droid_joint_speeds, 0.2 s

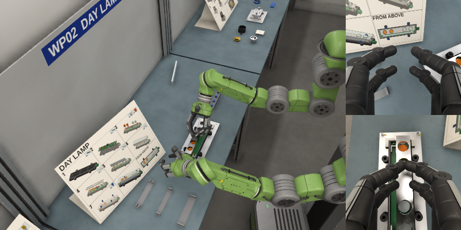R joints 9 -6 77 40 81 -122 63, 583 -120 86, 22 60 -77, 94 -34 0, 0, tips 18 -3 146, 18 9 147, -18 17 147, -18 -15 147. L joints 0 8 48 63 62 -96 80, 686 61 117, 54 -54 -64, -71 -71 1, 21, tips 18 19 147, 18 -18 147, -18 -18 146, -18 18 147. Torso joints 663. Base. Camera 568 762 1172, 9 -67 -74, -100 -8 -5

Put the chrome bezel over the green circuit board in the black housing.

[0.03, -0.07, -0.03, 0.07, 0.01, 0.08, -0.11, 1.00, 0.000, 0.000, 0.000, 0.000, 0.000, 0.000, 0.000, 0.000, 0.000, 0.000, 0.000, 0.000, 0.00, 0.00, 0.00, 0.00, 0.00, 0.00, 0.00, 0.83, 0.000, 0.000, 0.000, 0.000, 0.000, 0.000, 0.000, 0.000, 0.000, 0.000, 0.000, 0.000, 0.000, 0.000, 0.000, 0.00]
